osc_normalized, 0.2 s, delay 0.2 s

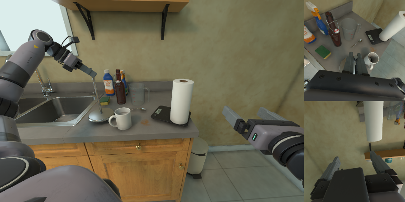R 531 46 1127, 79 61 0, -61 79 1, 94. L 360 667 1182, 72 -15 -68, -20 -98 0, 12. Camera 127 62 1303, 68 60 -43, 66 -75 0

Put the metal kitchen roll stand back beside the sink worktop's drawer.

[0.000, 0.000, 0.000, 0.000, 0.000, 0.000, -1.00, -0.003, 0.001, -0.072, 0.008, 0.004, 0.001, 1.00]
